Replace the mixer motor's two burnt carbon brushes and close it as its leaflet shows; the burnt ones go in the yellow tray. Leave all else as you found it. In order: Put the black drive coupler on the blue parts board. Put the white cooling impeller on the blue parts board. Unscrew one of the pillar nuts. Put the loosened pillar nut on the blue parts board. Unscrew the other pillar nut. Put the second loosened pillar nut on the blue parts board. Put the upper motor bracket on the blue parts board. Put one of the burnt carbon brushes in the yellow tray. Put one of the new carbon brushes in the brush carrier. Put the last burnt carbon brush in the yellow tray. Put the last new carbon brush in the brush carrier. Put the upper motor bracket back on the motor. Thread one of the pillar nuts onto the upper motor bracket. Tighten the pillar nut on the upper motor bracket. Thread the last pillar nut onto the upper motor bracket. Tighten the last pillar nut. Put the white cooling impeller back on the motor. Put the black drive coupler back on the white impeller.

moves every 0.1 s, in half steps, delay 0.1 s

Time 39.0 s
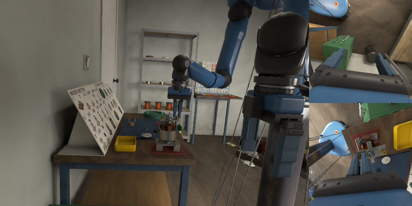C509 R529548461500600500400500503009e590505510 L556539339500600500508500400094e603505399

hold
R500500500500492500500
R500500500500452500500
R500500500500408500500
R500500500500388500500
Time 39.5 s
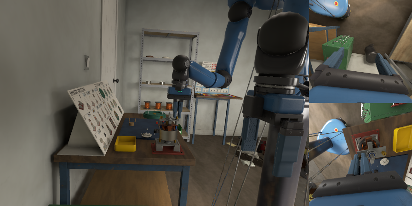C509 R529548461500600500401500487009e590505510 L556539339500600500508500400094e603505399

R500500500500386500500
R500500500500386500500
R500500500500386500500
R500500500500386500500
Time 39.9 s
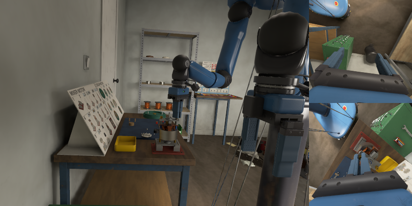C509 R529548461500600500445500416009e590505510 L556539339500600500508500400094e603505399

R500500500500386500500
R500500500500386500500
R500500500500386500500
R500500500500386500500
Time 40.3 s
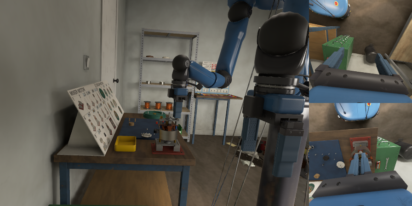C509 R529548461500600500529500404009e590505510 L556539339500600500508500400094e603505399

R500500500500386500500
R500500500500386500500
R500500500500386500500
R500500500500384500500
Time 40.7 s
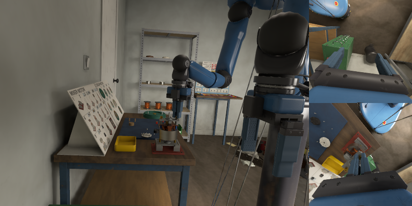C509 R529548461500600500592500460009e590505510 L556539339500600500508500400094e603505399

R500500500500384500500
R500500500500386500500
R500500500500386500500
R500502500500386500500
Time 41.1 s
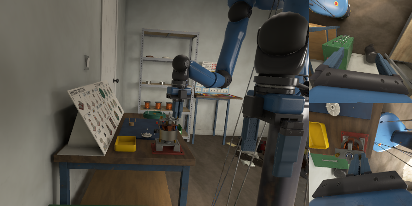C509 R529548461500600500589500545009e590505510 L556539339500600500508500400094e603505399

R500502500500386500500
R500502500500386500500
R500502500500386500500
R500502500500386500500
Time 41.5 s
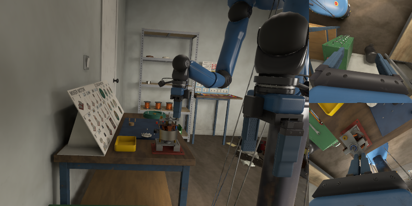C509 R529548461500600500523500597009e590505510 L556539339500600500508500400094e603505399

R500502500500392500510
R500502500500434500508
R500502500500478500500
hold
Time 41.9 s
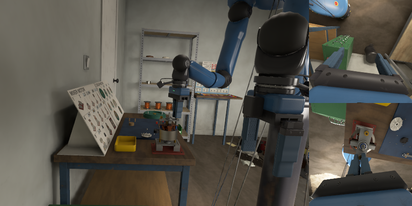C509 R529548461500600500454500589016e590505510 L556539339500600500508500400094e603505399

R500498500500500500500
hold
hold
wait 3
R500500500500548500500
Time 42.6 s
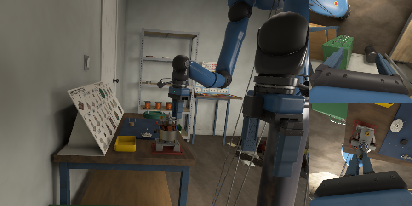C509 R529548461500600500452500588017e590505510 L556539339500600500508500400094e603505399

R500500500500598500500
R502500500500614500500
R502500500500614500500
R500500500500614500500
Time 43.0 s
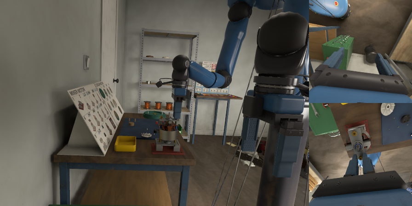C509 R529548461500600500508500600017e590505510 L556539339500600500508500400094e603505399

R500500500500614500500
R500500500500614500500
R500498500500614500500
R500498502500614500500
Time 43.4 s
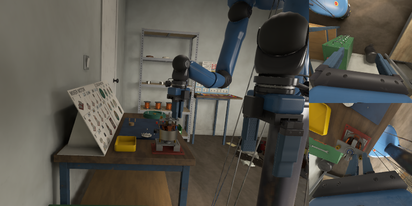C509 R529549461500600500581500558017e590505510 L556539339500600500508500400094e603505399

R500500502500614500500
R502500500500614500500
R500500500500614500500
R500500500500616500500
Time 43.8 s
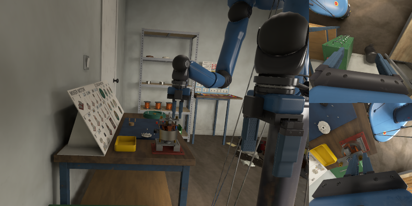C509 R529548461500600500597500475017e590505510 L556539339500600500508500400094e603505399

R500500500500614500500
R500500500500614500500
R500498500500614500500
R500498500500614500500
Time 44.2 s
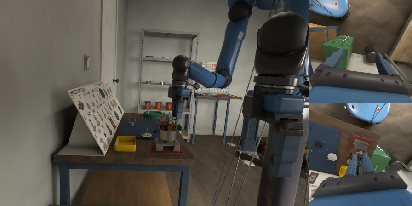C509 R529549461500600500543500410017e590505510 L556539339500600500508500400094e603505399

R500500500498614500500
R500500500498616500500
R502500500500614500500
R502498500500614500500
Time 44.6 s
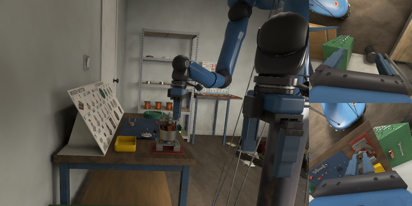C509 R529549461500600500458500409017e590505510 L556539339500600500508500400094e603505399

R500500500500614500500
R500500500500614500500
R500500500500606500483
R500498500500566500500
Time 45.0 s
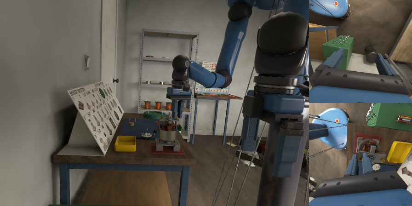C509 R529549461500600500404500473017e590505510 L556539339500600500508500400094e603505399

hold
R500500500500504500500
hold
hold
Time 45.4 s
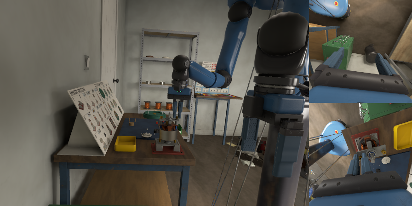C509 R529548461500600500400500503010e590505510 L556539339500600500508500400094e603505399

R500500500500492500500
R500500500500450500500
R500500500500408500500
R500500500500390500500
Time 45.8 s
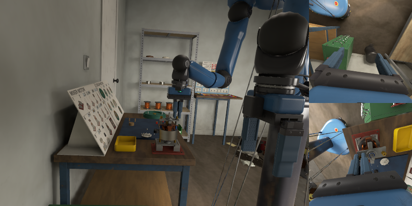C509 R529548461500600500401500487009e590505510 L556539339500600500508500400094e603505399

R500500500500386500500
R500500500500386500500
R500500500500386500500
R500500500500384500500
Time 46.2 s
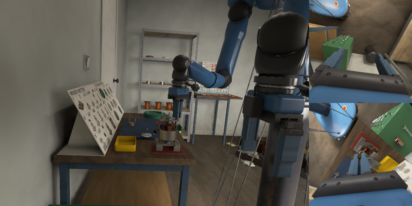C509 R529548461500600500445500416009e590505510 L556539339500600500508500400094e603505399

R500500500500384500500
R500500500500386500500
R500500500500386500500
R500500500500384500500
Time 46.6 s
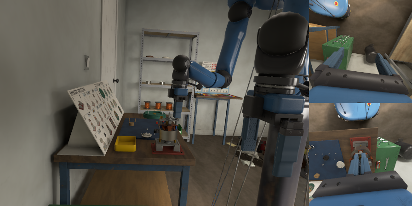C509 R529548461500600500529500404009e590505510 L556539339500600500508500400094e603505399

R500500500500386500500
R500500500500386500500
R500500500500386500500
R500500500500386500500
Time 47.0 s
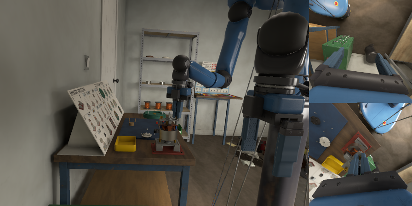C509 R529548461500600500592500461009e590505510 L556539339500600500508500400094e603505399

R500498500500384500500
R500498498500384500500
R500496498500386500500
R500496500500386500500
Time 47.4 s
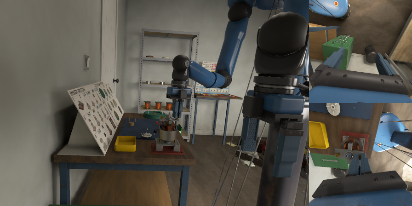C509 R529548461500600500589500546009e590505510 L556539339500600500508500400094e603505399

R500496500500394500500
R502498500500434500500
R502498500500476500500
R500500500
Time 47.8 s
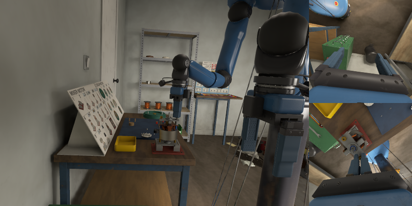C509 R529548461500600500537500593009e590505510 L556539339500600500508500400094e603505399

R500500500
hold
R500494500
R500492500
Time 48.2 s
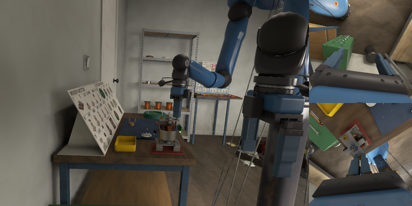C509 R529548461500600500535500594009e590505510 L556539339500600500508500400094e603505399

R500490500
R500490502500504500500
R500494514500524500500
R497500530500548500500
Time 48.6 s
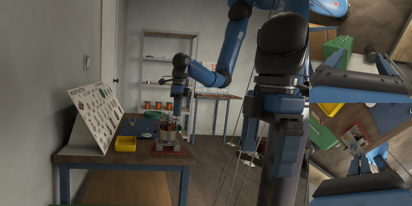C509 R529546461500600500536500593009e589505510 L556539339500600500508500400094e603505399

R496508546500572500500
R496514558500590500500
R494522562500598500500
R494528562502600500500
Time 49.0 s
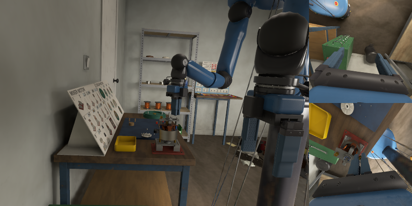C509 R528547470500600499578500563009e592506514 L556539339500600500508500400094e603505399

R494534560502600500500
R494538558500600500500
R494542560500600500500
R496544560502598500500
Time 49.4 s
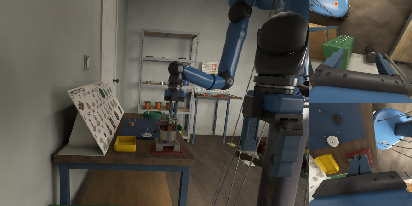C509 R526555483500600500600500491009e597507519 L556539339500600500508500400094e603505399

R496548560502598500500
R494548560500600502500
R494546562500600502500
R496546560502596500500
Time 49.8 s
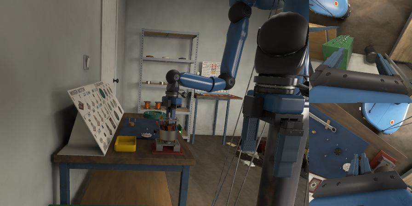C509 R525565497500600500566500425009e600508522 L556539339500600500508500400094e603505399

R494546548502580500500
R495544536500560500500
R497538520500534502500
R500534506
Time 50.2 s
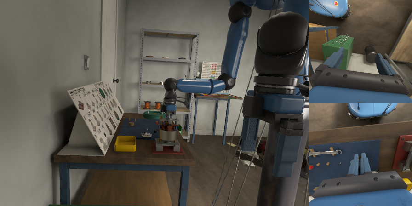C509 R524576508501600500511500401009e601508524 L556539339500600500508500400094e603505399

R502528500
R500522498
R500514498
R500506500500500500510
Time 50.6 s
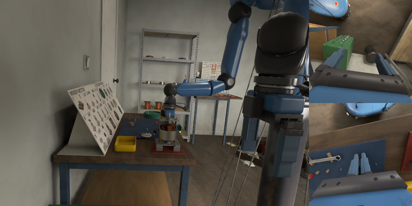C509 R524582508500600500506500400009e601508524 L556539339500600500508500400094e603505399

R500502500500500500509
hold
hold
hold
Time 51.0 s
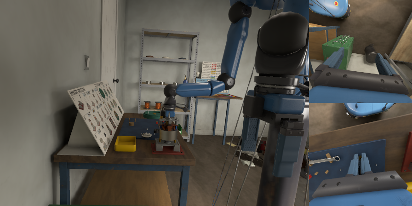C509 R524583508500600500506500400017e600508523 L556539339500600500508500400094e603505399

hold
hold
hold
hold
R500490500
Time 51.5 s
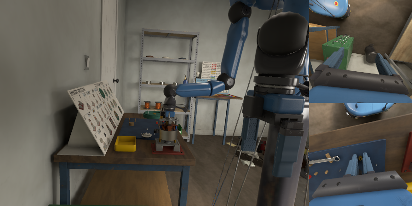C509 R523583508500600500506500400018e600508523 L556539339500600500508500400094e603505399

R500478500
R500468500
R500460498500502500500
R498454488500518500500
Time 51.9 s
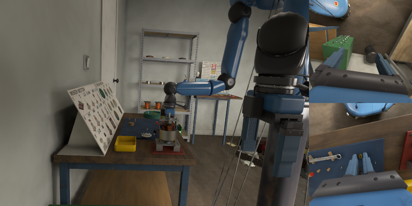C509 R523579508500600500506500400018e601508524 L556539339500600500508500400094e603505399

R493450472500536500500
R486444451500560500500
R482442433500580498500
R482444425498590498500
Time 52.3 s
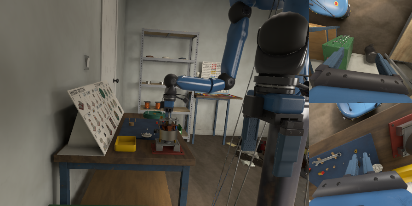C509 R522568502499600500479500402018e599507523 L556539339500600500508500400094e603505399

R480444425498594500500
R480446425500596500500
R481448423500596500500
R481456423498596500500
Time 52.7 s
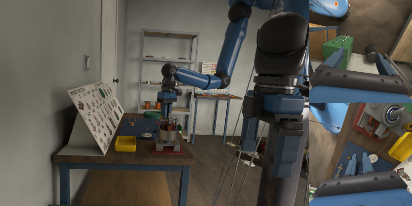C509 R518555485500600500420500439018e591506517 L556539339500600500508500400094e603505399

R481462423498596500500
R482470425500594500500
R482480431500588500500
R486490445498570500500
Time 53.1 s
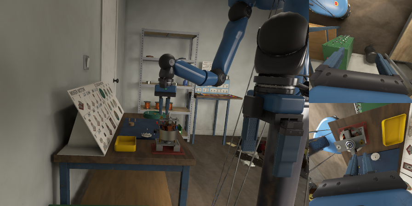C509 R514547469500600501400500507018e581502509 L556539339500600500508500400094e603505399

R491498464498548500500
R497508482500524500500
R498516496500508502500
R500512502
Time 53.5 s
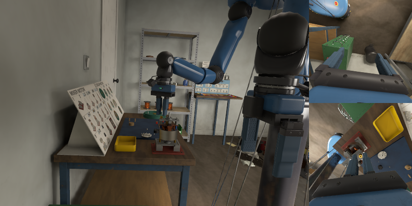C509 R512547460501600501410500544018e577500504 L556539339500600500508500400094e603505399

R500508502
R500502500
hold
hold
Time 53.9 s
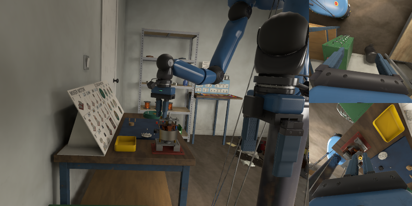C509 R512548460500600500411499545018e578500504 L556539339500600500508500400094e603505399

hold
hold
hold
hold
R500500500500500500482
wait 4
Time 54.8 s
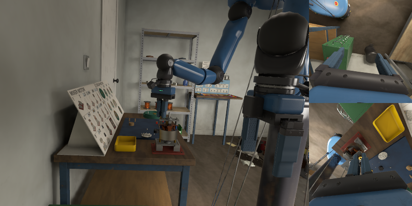C509 R512549460500600500410500545010e578500504 L556539339500600500508500400094e603505399

hold
R500500500500474500500
R500500500500430500500
R500500500500398500500
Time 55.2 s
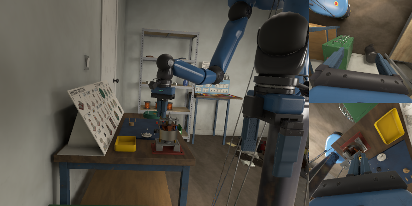C509 R512549460500600500405500530009e578500504 L556539339500600500508500400094e603505399

R500500500500388500500
R500500500500388500500
R500500500500388500500
R500500500500386500500
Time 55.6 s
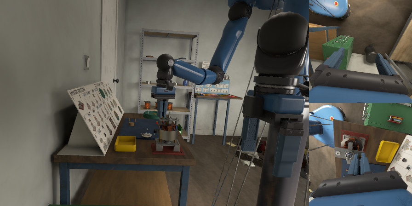C509 R512549460500600500414500449009e578500504 L556539339500600500508500400094e603505399

R500500500500388500500
R500500500500388500500
R500500500500386500500
R500500500500386500500
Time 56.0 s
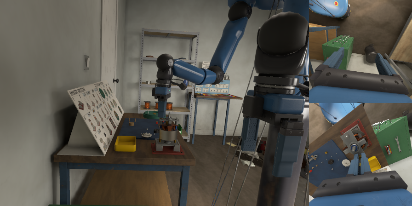C509 R512548460500600499483499402009e578500504 L556539339500600500508500400094e603505399

R500500500500388500500
R500500500500388500500
R500500500500388500500
R500500500500386500500
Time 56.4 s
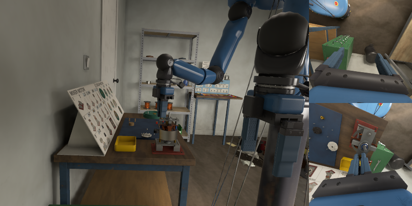C509 R512548460500600500563499423009e577500504 L556539339500600500508500400094e603505399

R500500500500386500500
R500500500500388500500
R500500500500388500500
R502500500500388500500
